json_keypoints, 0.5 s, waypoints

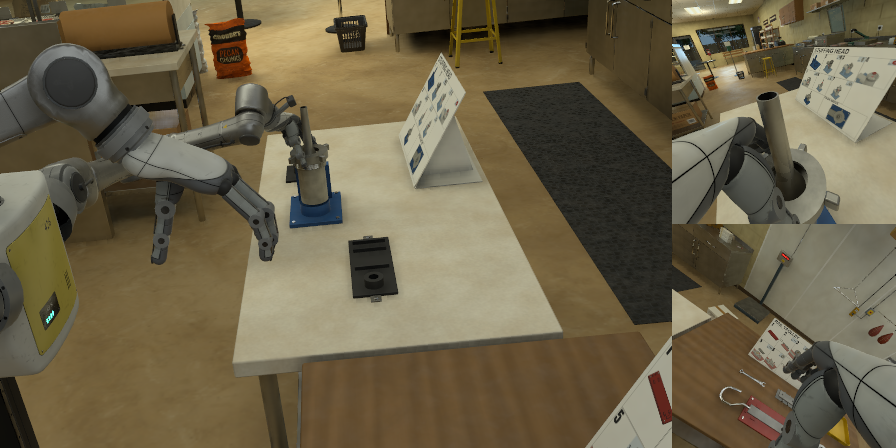R 523 -425 1390, 0 0 -100, 100 0 0, 104, tips 9 -10 133, 25 112 135, 7 113 135, -11 113 131. L 570 682 1061, 42 -4 -91, -12 -99 -1, 91, tips 9 5 134, 26 -102 136, 7 -102 136, -11 -47 60. Base. Camera 695 -1200 1794, -4 89 -45, 100 -1 -10
{"right": {"points": [523.4, -424.5, 1510.1, 461.3, -424.5, 1390.3, 585.0, -424.5, 1390.0], "thumb": [8.8, -10.0, 133.1], "index": [24.9, 112.3, 134.9], "middle": [6.5, 112.7, 135.3], "ring": [-11.4, 113.1, 131.3]}, "left": {"points": [519.2, 686.6, 1169.6, 563.2, 626.9, 1060.2, 576.0, 736.7, 1061.3], "thumb": [9.5, 4.8, 134.4], "index": [25.8, -101.7, 136.3], "middle": [7.2, -102.2, 135.7], "ring": [-10.8, -46.8, 60.4]}, "base": [0.0, 0.0, 0.000]}

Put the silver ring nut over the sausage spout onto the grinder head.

{"right": {"points": [523.2, -425.4, 1510.0, 461.1, -425.2, 1390.1, 584.8, -425.2, 1389.9], "thumb": [8.8, -9.9, 133.1]}, "left": {"points": [518.7, 686.7, 1166.0, 563.6, 634.4, 1056.8, 574.7, 729.2, 1057.7], "thumb": [3.5, -19.2, 136.4], "index": [23.2, -87.6, 137.3], "middle": [8.0, -91.4, 134.9], "ring": [-10.8, -46.2, 60.5]}, "base": [-0.1, 0.0, 0.000]}
